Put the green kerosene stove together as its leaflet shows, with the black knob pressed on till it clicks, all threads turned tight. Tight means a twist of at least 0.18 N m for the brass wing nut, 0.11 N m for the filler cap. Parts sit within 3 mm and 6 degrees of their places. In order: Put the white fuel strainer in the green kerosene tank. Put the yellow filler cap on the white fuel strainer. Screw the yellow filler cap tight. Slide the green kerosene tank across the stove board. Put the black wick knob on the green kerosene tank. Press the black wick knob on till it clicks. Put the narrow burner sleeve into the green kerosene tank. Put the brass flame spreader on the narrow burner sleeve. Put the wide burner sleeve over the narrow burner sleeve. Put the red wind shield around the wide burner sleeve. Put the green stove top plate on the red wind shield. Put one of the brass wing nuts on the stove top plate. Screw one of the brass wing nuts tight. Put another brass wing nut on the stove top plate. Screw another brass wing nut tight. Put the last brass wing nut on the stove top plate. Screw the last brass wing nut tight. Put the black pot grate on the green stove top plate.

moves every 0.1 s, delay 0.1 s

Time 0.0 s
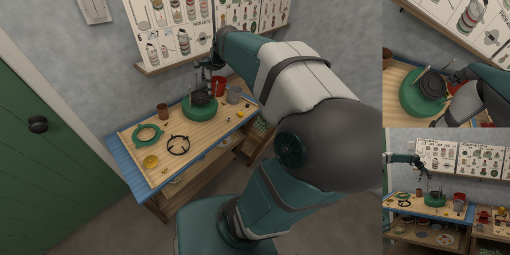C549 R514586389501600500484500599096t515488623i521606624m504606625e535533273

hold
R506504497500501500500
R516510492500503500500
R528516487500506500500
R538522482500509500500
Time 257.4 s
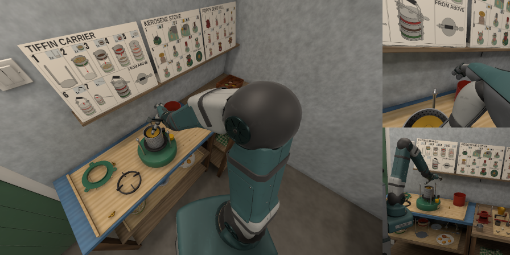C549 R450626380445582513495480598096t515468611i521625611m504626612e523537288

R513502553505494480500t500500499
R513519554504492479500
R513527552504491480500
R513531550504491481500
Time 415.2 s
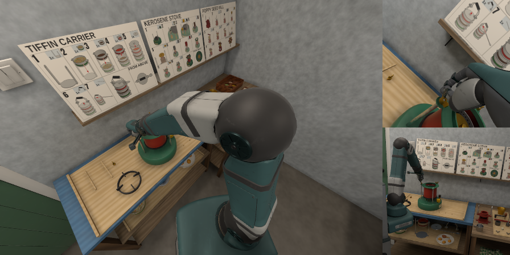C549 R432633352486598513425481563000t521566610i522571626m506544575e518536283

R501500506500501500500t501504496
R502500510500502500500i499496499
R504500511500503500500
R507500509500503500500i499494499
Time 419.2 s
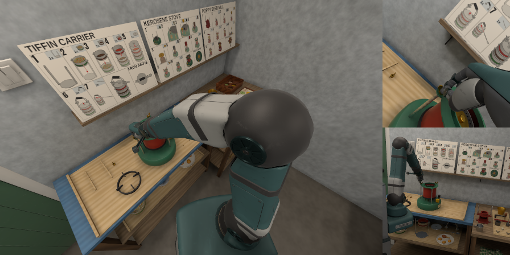C549 R434634349485598512425481564000t521566611i521570626m506544575e520536281

R493501510500500500500
R496501511500501500500
R498501509
R499501505
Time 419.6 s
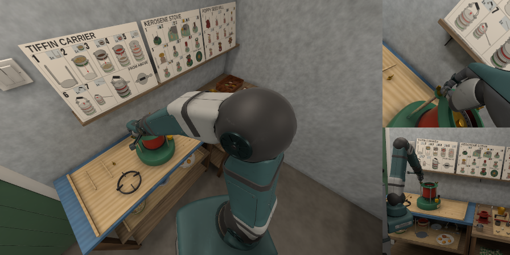C549 R432633353485598513426481564000t521565611i521569626m506544575e518537284

R500499499
R500496495500499500500
R500491495
R501488497
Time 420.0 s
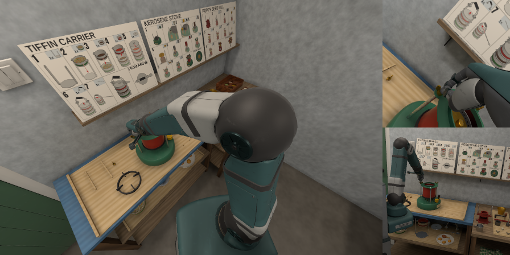C549 R432632351485598512425481563000t522566610i521570626m506544575e520536282

R501491499
hold
hold
hold
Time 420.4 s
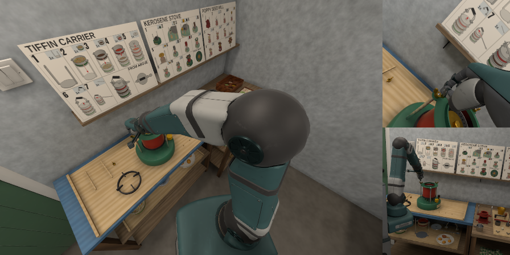C549 R432629351485598512425481563000t522566610i521570626m506544575e521536281

R504503499
R507507499
R505509499500501500500
R502510499
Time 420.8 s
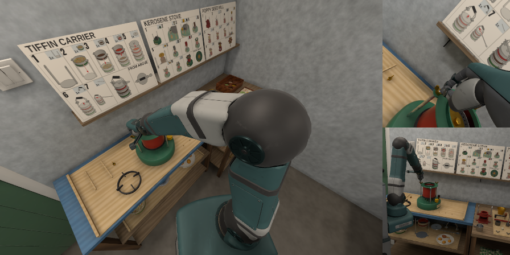C549 R434632350485598513425481564000t522566610i521570626m506544575e521536281

R497507498500499500500
R493502497500498500500
R491500497500498500500
R490500499
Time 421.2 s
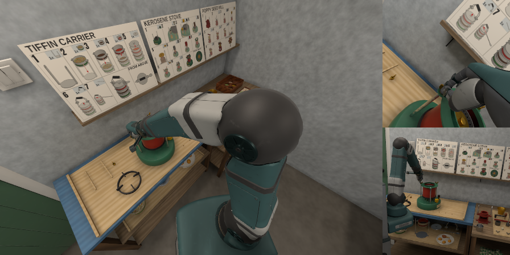C549 R432634349485598512424481563000t522566610i521570626m506544575e519536282

R490500502500499500500
R490500505i500496499
R490500507
R493500509
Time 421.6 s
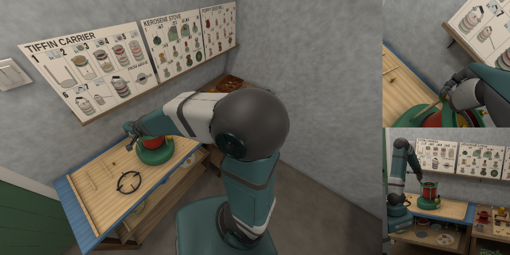C549 R428634351485598512424481562000t521566611i521570626m506544575e516537284

R497500511500501500500
R500500510500502500500t500504497
R501500507
R501499503
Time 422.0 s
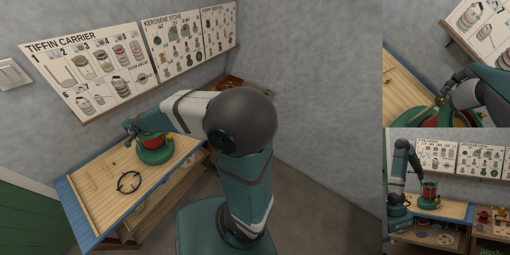C549 R427634354486598512425481563000t521566610i521570626m506544575e515538286

R501497497500500500500
R500495494500499500500
R500491494
R500488496
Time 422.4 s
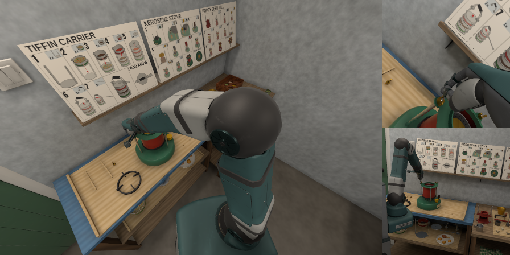C549 R427632353485598512424481562000t521566610i521571626m506544575e516537284

Rt501504497
R500497500500500500500
hold
hold
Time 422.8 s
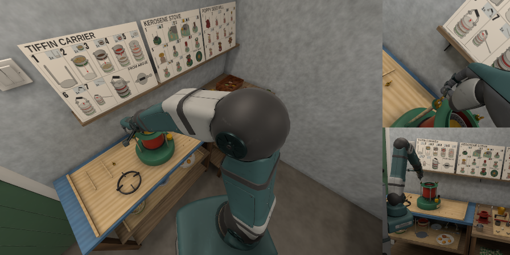C549 R427629352485598512424481562000t521566610i521571626m506544575e517537283

Rt503486509i501495499
Rt505476512i501497499
Rt505477511
Rt506478507i500501500
Rt506480503
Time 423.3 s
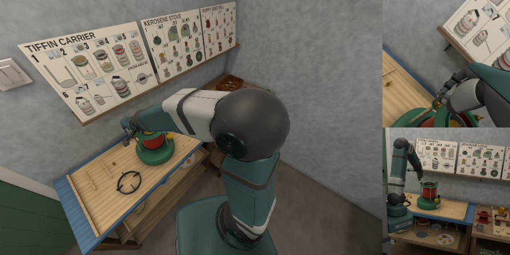C549 R427629352485598512424481562000t526545621i522567625m506544574e517537283

Rt506483502
Rt506489501
Rt506495500
Rt506498499
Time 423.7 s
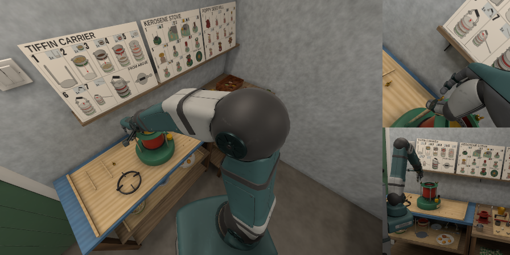C549 R427629352485598512424481562015t534526624i521568625m506544574e517537283

Rt506499499
Rt506500499
Rt506500499
R500500500500499499500t506500499
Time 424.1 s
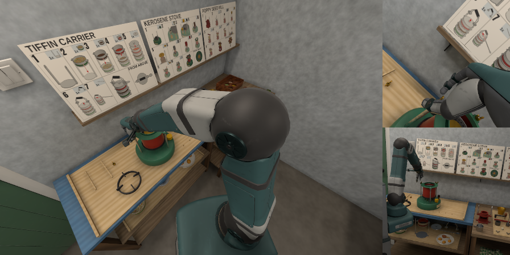C549 R427629352485598512424481562016t542525623i521568625m506544574e517537283

R499499501502495496500
R498499502505491491500
R496499503508485486500
R495499504509480482500
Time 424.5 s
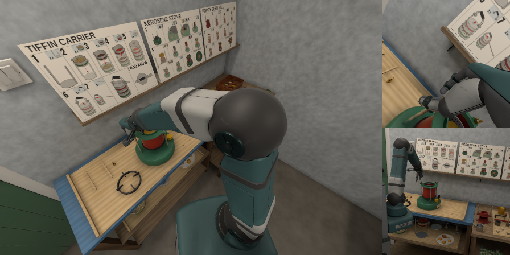C549 R427629353493598516417485554016t546525622i521569625m506544574e515537284

R494499505510476480500
R495499505510474480500
R495499505510474480500
R495499505509473481500
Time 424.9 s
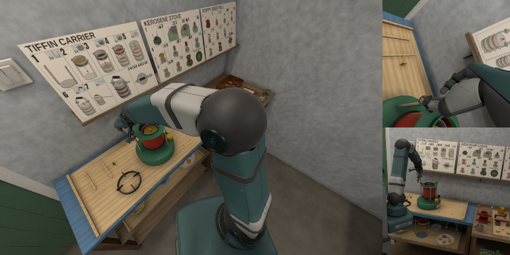C549 R425629356513594532402506521016t546525622i521569625m506544574e510540288

R496499505508473482500
R497500504507474483500
R498501504506478486500
R498504503504483490500
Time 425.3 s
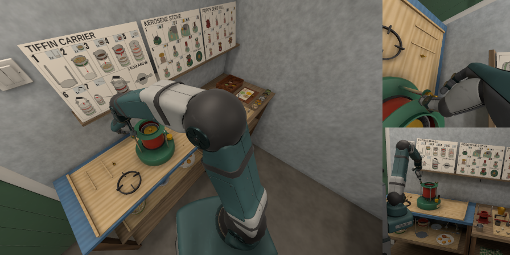C549 R424628358520585549406531485016t546525622i521569625m506544574e505542291

R499508502502491495500
R500512501501497498500
R500509500
R500504500500500500500
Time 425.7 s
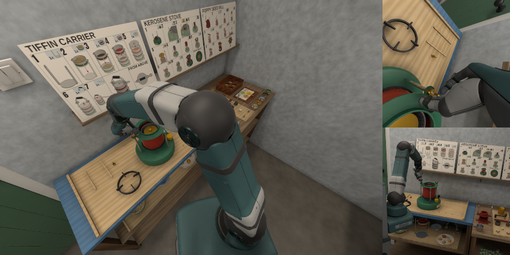C549 R423632359520582554411538475016t546525622i521569625m506544574e503544292

hold
hold
Rt498517499i500493501
Rt498520497i500488498
Rt498520497i500487497
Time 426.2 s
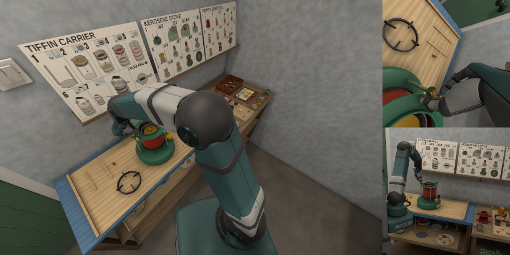C549 R423632359520582554411538475007t546532622i521566626m506544574e503544292

Rt496523493i499485495
Rt497525490i499485494
Rt496525489i499486493
Rt496524488i499486493
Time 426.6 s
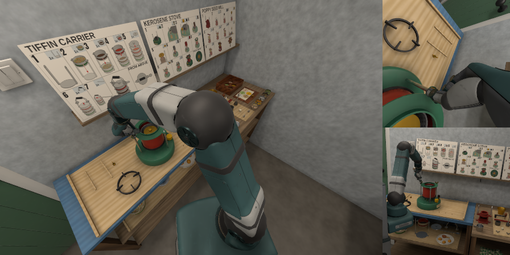C549 R423632359520582554411538475000t544547619i521554623m506544574e503544292

Rt496523488i499486493
Rt496522487
hold
hold
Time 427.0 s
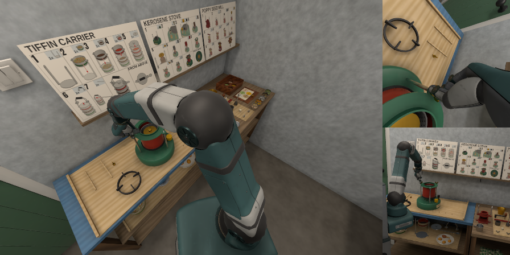C549 R423632359520582554411538475000t546551617i524552622m506544574e503544292

Rt500496501i496490496
Rt501492502
Rt506486504i499503500
R502499501t512480501i502507501
